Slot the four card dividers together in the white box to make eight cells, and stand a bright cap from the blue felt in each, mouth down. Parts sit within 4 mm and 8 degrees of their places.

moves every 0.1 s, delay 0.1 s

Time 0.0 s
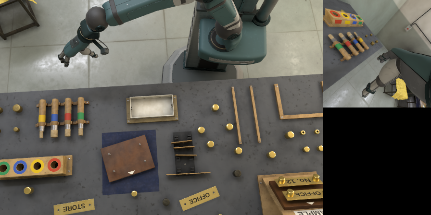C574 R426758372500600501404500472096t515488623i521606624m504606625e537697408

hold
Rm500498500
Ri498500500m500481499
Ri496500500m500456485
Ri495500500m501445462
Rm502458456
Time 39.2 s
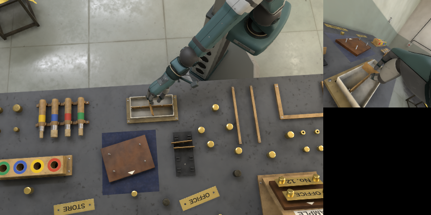C574 R497785339483592465412470464006t515531624i515562625m506544575e589696414

R499500501483509499500
R499501501483508499500
R499502501483508499500
R499502502482507499500
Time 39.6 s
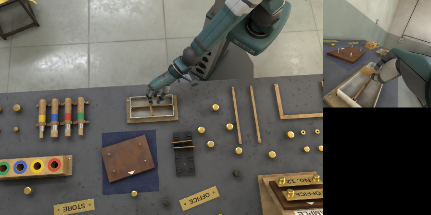C574 R497784338478581445408465484006t515531624i515562625m506544575e588696414

R499502501482507499500
R499502501482506499500
R498502501482505499500
R498503501482505499500
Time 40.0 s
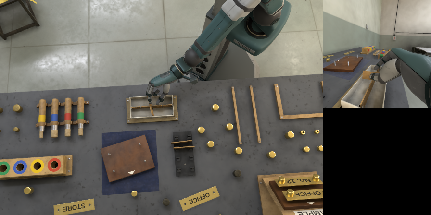C574 R496784338473564428407465503006t515531624i515562625m506544575e585698412

R499503501482504499500
R499503501482504498500
R498503501481503498500
R498503500481503499500
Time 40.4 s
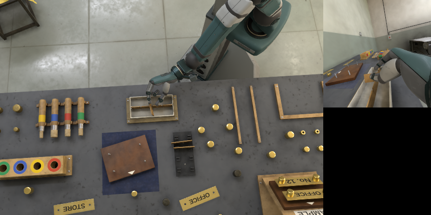C574 R496785338470543415406470518006t515531624i515562625m506544575e580701409

R499503500481502499500
R499503500481501498500
R498503500481500498500
R498504500481500499500
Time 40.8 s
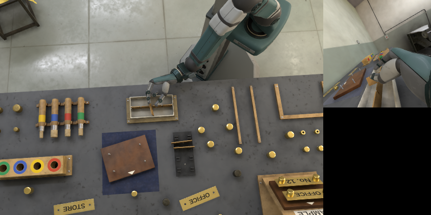C574 R495785338468519407406479527006t515531624i515562625m506544575e574706405

R498504500481499499500
R498503499481499498500
R498503499481498498500
R498503499481497499500
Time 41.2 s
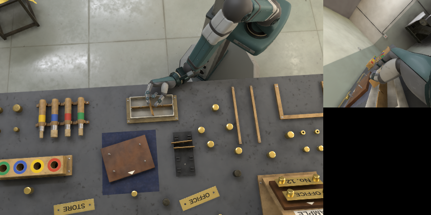C574 R494785338470495405406488531006t515531624i515562625m506544575e567714400

R499500499500500500500
hold
R499500499
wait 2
R500499499504500499500
R500498499507500498500
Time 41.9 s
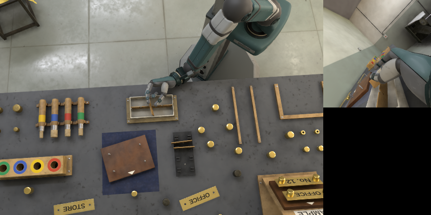C574 R494785338470495405406488531006t515531624i515562625m506544575e567714400

R500495500511501497500
R499494500515500496500
R499494500517500495500
R500494500517499495500
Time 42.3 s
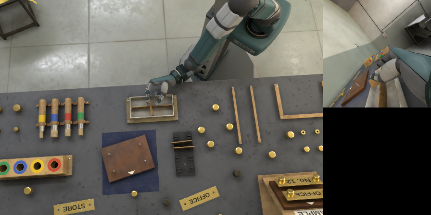C574 R494784337469511405405488529006t515531624i515562625m506544575e572708404

R499494499517499495500
R498494499517498495500
R497495499517498495500
R497497498517497495500
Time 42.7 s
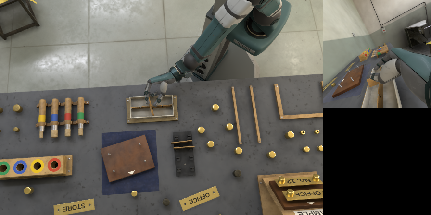C574 R494782337472536411404488525006t515531624i515562625m506544575e580701409

R496499498517497495500
R496499498516496495500
R497500498516496494500
R497500498516495494500
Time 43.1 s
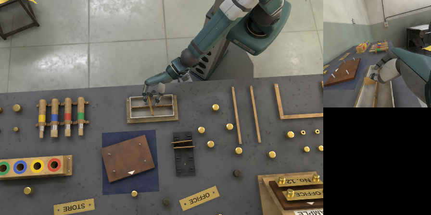C574 R492783337480558421402490517006t515531624i515562625m506544575e584698412

R498501498515495494500
R498502499514495495500
R499501499511495496500
R499500500507497497500
